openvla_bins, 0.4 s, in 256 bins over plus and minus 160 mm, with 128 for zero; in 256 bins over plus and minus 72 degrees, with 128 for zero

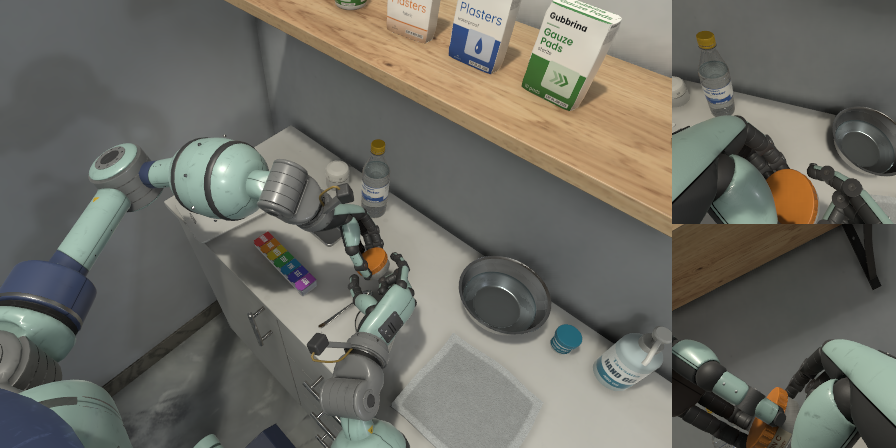R 67 77 729, -18 -50 85, 86 -49 -11, 41, tips 15 8 124, 15 86 125, 6 43 74, -10 40 66. L 60 61 727, 45 84 32, -31 48 -82, 48, tips 15 -13 124, 22 -76 125, 4 -76 125, -12 -70 122. Camera 1647, -2 -63 -78

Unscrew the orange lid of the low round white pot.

128 129 127 128 128 128 110 128 128 128 128 128 128 128 128 128 128 128 128 128 128 128 121 133 128 89 128 128 128 128 128 128 128 128 128 128 128 128
